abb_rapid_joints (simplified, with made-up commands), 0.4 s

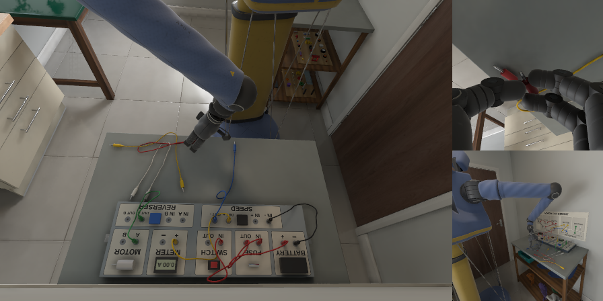R joints 89 49 -134 119 -74 -21 -153, 478 -442 49, -14 -36 -92, 72 -67 15, 0, tips 0 -14 158, 15 10 160, -15 4 158. Torso joints 872. Base. Camera 961 -482 793, -49 17 -86, 21 97 8
MoveAbsJ [89.5,48.6,-133.9,119.2,-74.0,-21.1,-153.5], v10, fine, tool0;
g_MoveTo 0.0;
Set_thumb [0.0,-13.7,157.8];
Set_index [15.2,9.8,160.3];
Set_middle [-15.2,4.2,157.6];
Set_torso [871.9];
Set_base [0.0,0.0,0.0];

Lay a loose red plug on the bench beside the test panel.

MoveAbsJ [91.1,50.0,-133.7,118.6,-74.7,-19.9,-155.7], v60, fine, tool0;
g_MoveTo 0.1;
Set_thumb [0.0,-9.5,155.5];
Set_index [15.2,0.5,154.6];
Set_middle [-15.2,5.9,159.0];
Set_base [0.1,0.0,0.0];
